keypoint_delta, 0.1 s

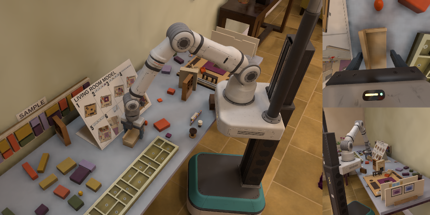R -127 1089 978, 0 100 0, 91 0 -42, 79. Base. Camera 1102, 1 68 73, 100 -1 0

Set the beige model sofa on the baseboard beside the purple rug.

R500503500 B500500500
